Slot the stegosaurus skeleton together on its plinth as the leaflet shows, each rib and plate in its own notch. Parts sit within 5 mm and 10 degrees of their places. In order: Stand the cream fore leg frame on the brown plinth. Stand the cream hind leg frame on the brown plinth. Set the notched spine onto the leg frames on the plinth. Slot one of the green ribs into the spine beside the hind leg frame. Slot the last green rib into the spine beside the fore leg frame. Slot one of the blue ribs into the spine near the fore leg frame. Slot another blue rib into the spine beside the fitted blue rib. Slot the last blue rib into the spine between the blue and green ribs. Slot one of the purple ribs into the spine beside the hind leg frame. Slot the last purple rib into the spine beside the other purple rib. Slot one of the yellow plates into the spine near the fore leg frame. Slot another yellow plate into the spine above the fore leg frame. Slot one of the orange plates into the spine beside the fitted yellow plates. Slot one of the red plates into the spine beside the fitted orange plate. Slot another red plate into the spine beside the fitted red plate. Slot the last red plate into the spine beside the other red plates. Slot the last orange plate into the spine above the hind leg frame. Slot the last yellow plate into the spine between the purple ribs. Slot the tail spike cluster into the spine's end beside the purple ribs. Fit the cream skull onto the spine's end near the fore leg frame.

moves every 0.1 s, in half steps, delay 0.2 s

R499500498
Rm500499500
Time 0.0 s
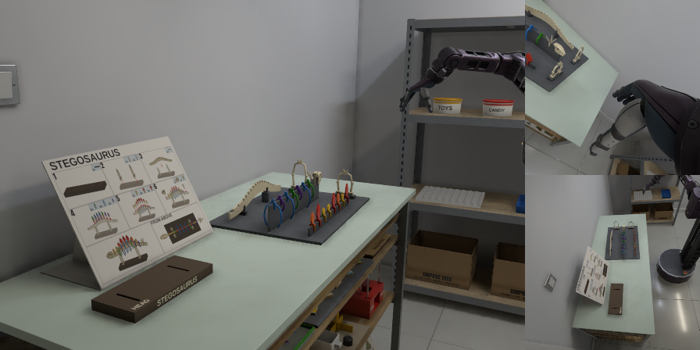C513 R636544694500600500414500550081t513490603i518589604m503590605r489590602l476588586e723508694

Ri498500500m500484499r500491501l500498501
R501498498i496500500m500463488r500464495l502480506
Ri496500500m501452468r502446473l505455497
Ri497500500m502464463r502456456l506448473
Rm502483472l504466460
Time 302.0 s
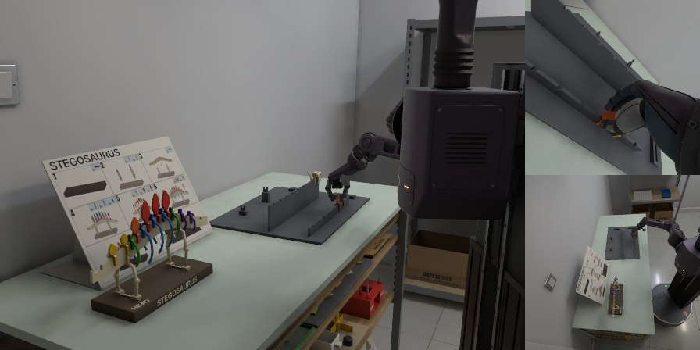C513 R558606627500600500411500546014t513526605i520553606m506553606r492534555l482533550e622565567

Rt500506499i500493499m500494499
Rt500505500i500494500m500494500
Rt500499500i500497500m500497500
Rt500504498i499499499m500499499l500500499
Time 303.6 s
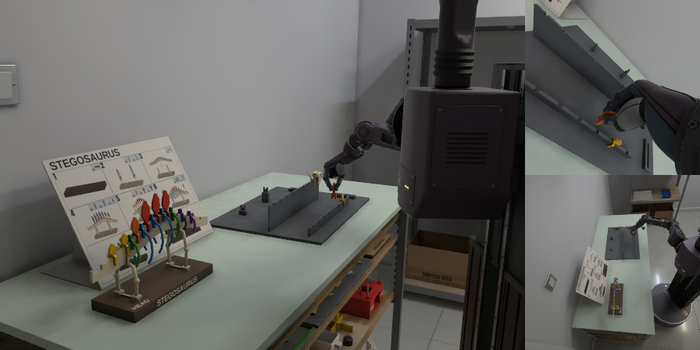C513 R550595622500600500411500546000t513532604i520545605m505545605r492534549l482533545e622560570

R403466433e460484534
R403468429e454468540
R405470429498500499500e451456544
R406472425r500501499l500501500e441456543
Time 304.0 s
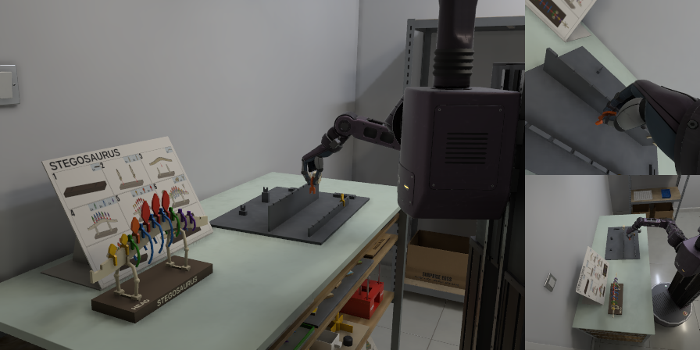C513 R532588609500600500411500546000t513532604i520545605m505545605r492535548l482534543e614557576

R408472426e433452542
R408472424e425446540
R409474420
R412474417
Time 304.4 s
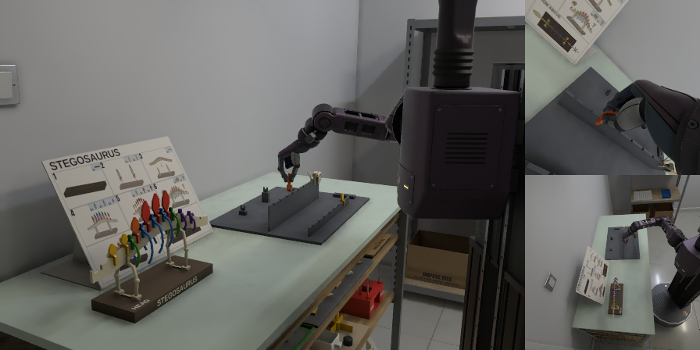C513 R516583597501600500411501546000t513532604i520545605m505545605r492535547l482535543e605550583

R414474417
R417476416
R419476415
R420476411498500499500
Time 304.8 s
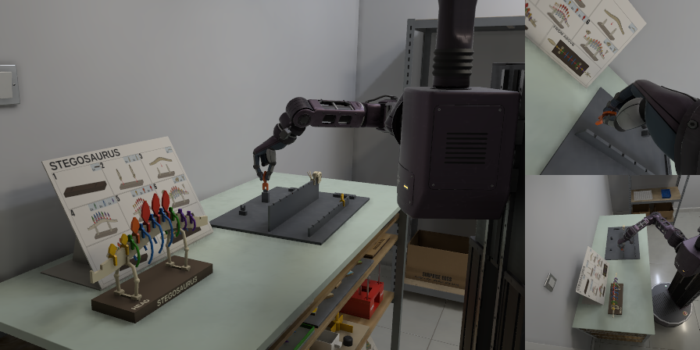C513 R497578579501600500411501546000t513532604i520545605m505545605r492536547l482535543e582536589

R423476410
R424476408e387442474
R427476404500500500500e390440464
R429476405e394444455
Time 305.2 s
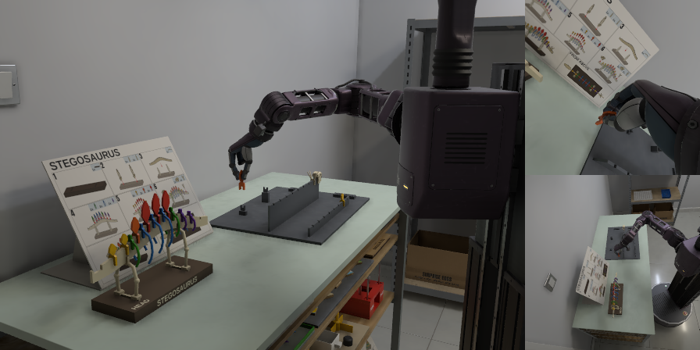C513 R483574564501600499412502547000t513532604i520545605m505545605r492536547l482535543e565528589

R432478402e395454445
R432480400e402462439
R437482399e410466433
R439482398500498500500e415458422
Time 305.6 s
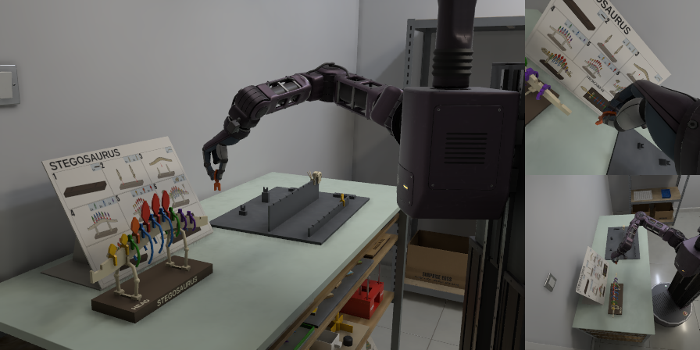C513 R467570543502600499412502547000t513532604i520545605m505545605r492536547l482535543e538515577

R442484396e421460415
R447488398e429474418
R457496409498500499500e441488426
R468504427e456492439
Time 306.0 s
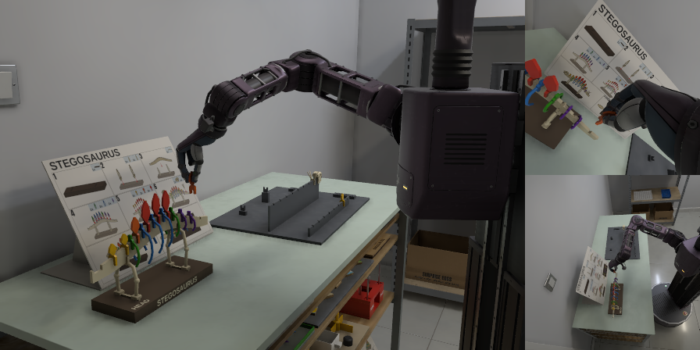C513 R455567523502600499411502546000t513532604i520545605m505545605r492536547l482535543e522508560

R477514451e470500455
R488520471
R496520486
R502514494
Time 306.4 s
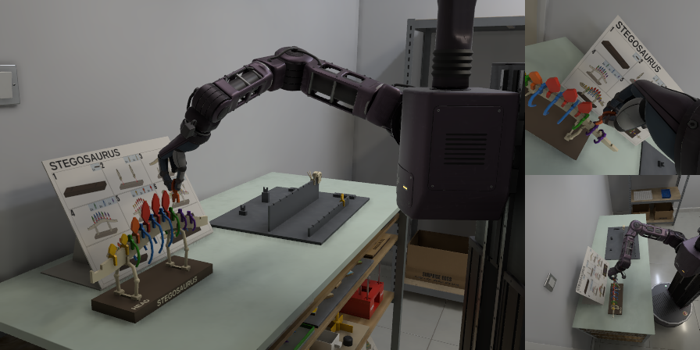C513 R450569513503600498411504546000t513532604i520545605m505545605r492536547l482535543e516507552

R502508499
R502504499
hold
hold
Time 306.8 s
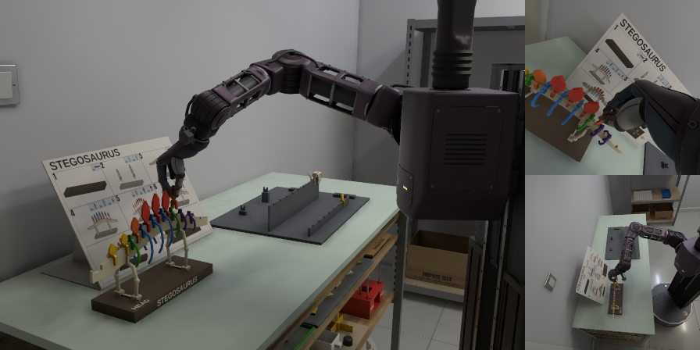C513 R450571512503600498411503546000t513532604i520545605m505545605r492536547l482535543e515508550

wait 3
R505498497
hold
R504498499
hold
R502498499
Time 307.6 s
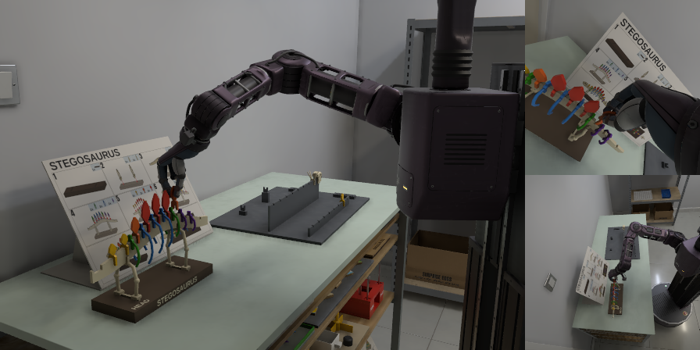C513 R450572512503600498411503546000t513532604i520545605m505545605r492536547l482535543e515508550

hold
R503500497504500501500
R504504495510498503500
R504508493511496503500
R504510493
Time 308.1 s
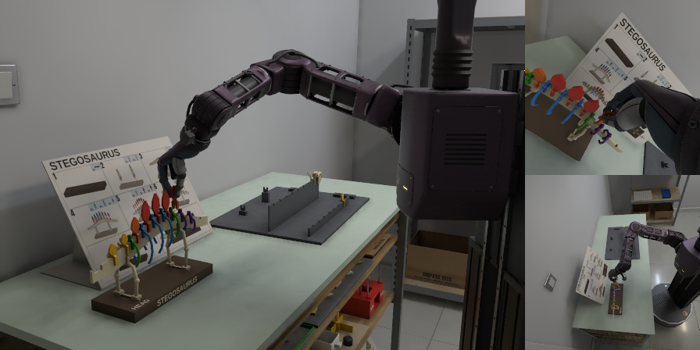C513 R451572512502600500411502546000t513532604i520545605m505545605r492536547l482535543e514508550

R503510497504498501500
R502510499502500501500
R501508498
R501508498
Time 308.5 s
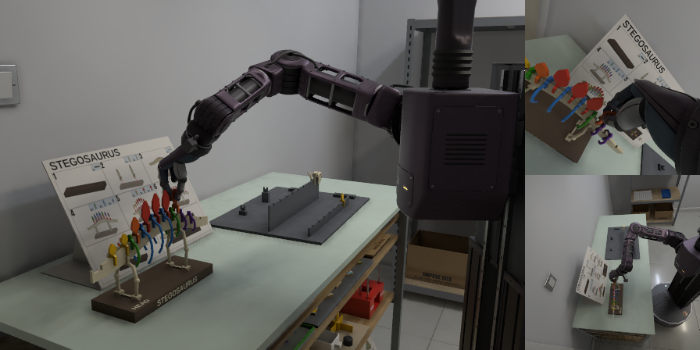C513 R451574511501600504410499544000t513532604i520545605m505545605r492536547l482535543e514509549

R501508498
R502510499
R502508499
R503508497
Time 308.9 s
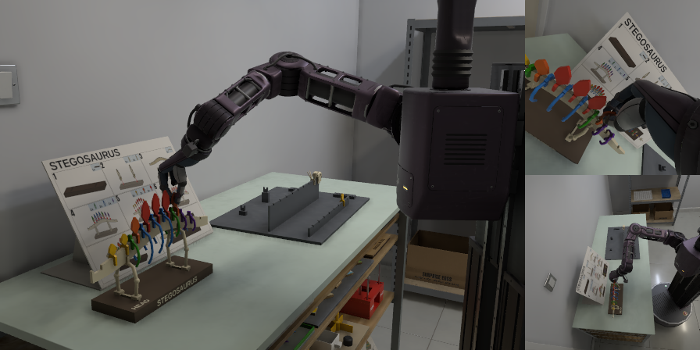C513 R451576512501600505410499545000t513532604i520545605m505545605r492536547l482535543e513510549

R503508497
hold
R501502498
R501500498
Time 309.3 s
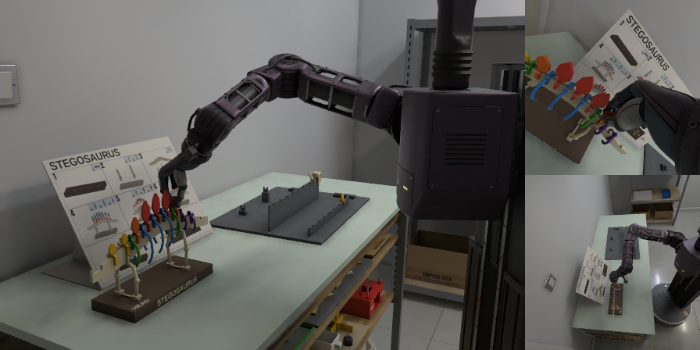C513 R451578511501600505411499545000t513532604i520545605m505545605r492536547l482535543e513511549

hold
hold
hold
Rt501508498m500496499
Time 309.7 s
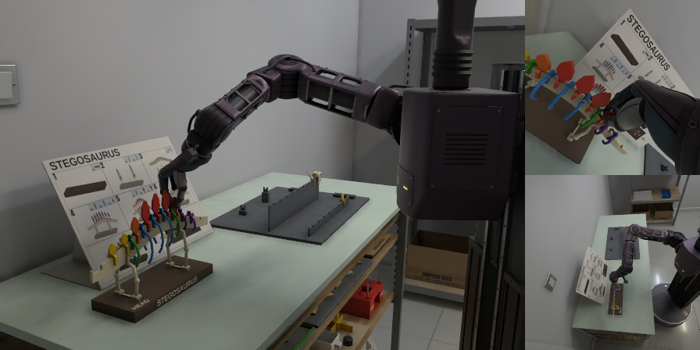C513 R451578511501600505410499545000t513532604i520545605m505545605r492536547l482535543e513511549

Rt500503499i500498499m500498499
Rt500499500i500501500m500501500
Rt500497500i500503500m500503500
Rt500495500i500505500m500505500
Rt500493500i500507500m500507500r500498502l500500502
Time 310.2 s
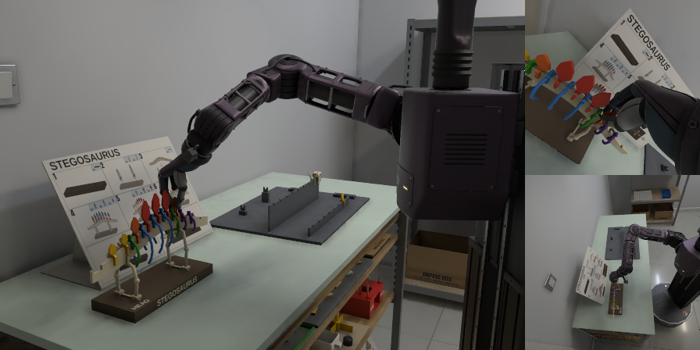C513 R451578511501600505410499545003t513530605i520546605m505546606r492536547l482535543e513511549

Rt500496500r500499505l500500503
Rr500499504l500499503
Rl501498505
Rr500500502l501498503
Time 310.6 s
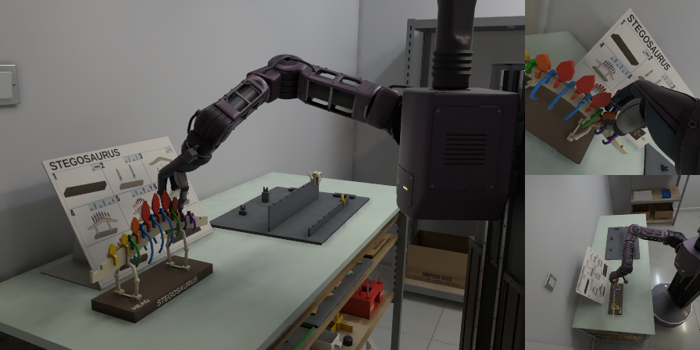C513 R451578511501600505410499545015t512525605i520553605m505553606r492534550l482535545e513511549

hold
Rr500500502l500500501
Rl500500501
Rr500500502
R502496499l500500501
R502492499r500500502
R502480499
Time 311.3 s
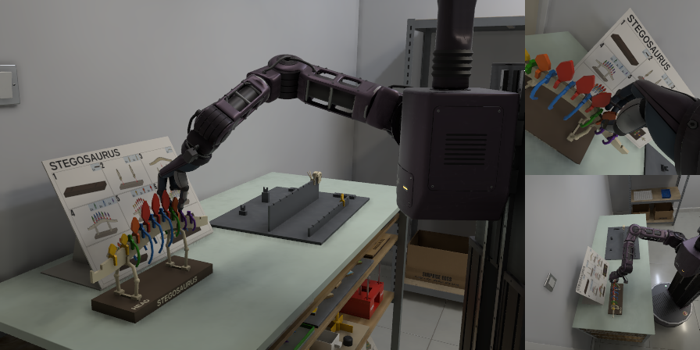C513 R451578511501600505410499545016t513525605i520553605m505553606r492534554l482533549e513511549

R503460503e511476505
R511448518e523468520
R528452546e539472543
R542466574e556486569
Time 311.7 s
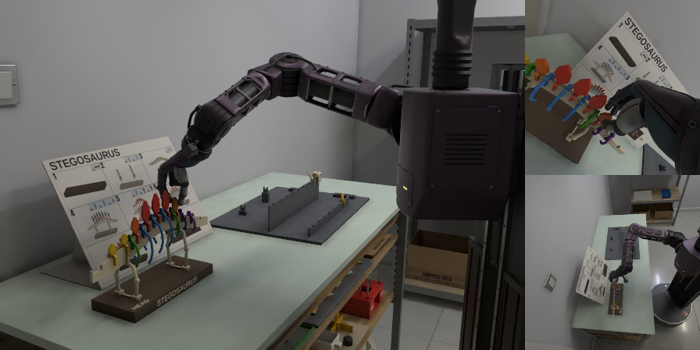C513 R451573512501600504410499545016t513525605i520553605m505553606r492534555l482533550e515507550

R551480595e569498584
R555492600498500499500e576508586
R559502602e583518584
R562508598e589526579
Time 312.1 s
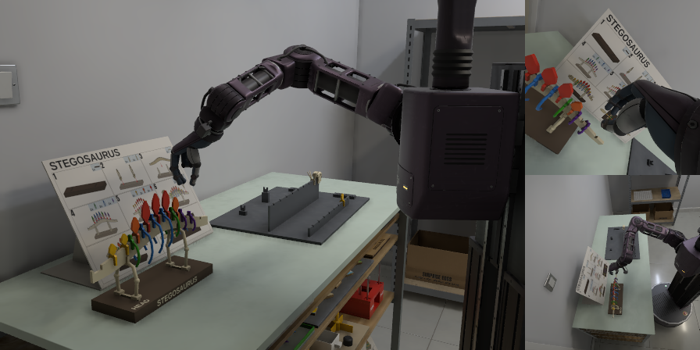C513 R459567528500600504410498544016t513525605i520553605m505553606r492534555l482533550e528506565

R566510598500502500500e595534573
R569512596
R570514594
R570516594
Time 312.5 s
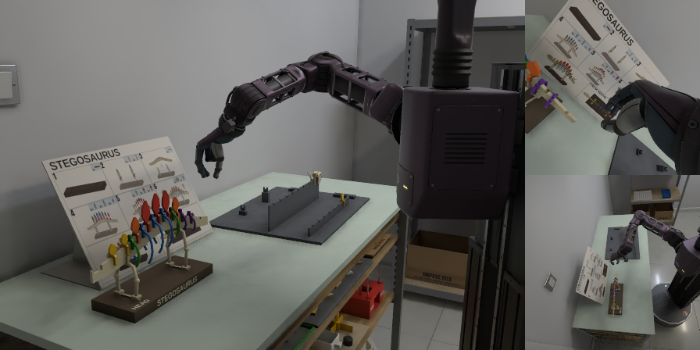C513 R471569547500600503411499545016t513525605i520553605m505553606r492534555l482533550e546513580

R570516592
R571518589500500500500
R576518588
R578520588498500499500e611580507
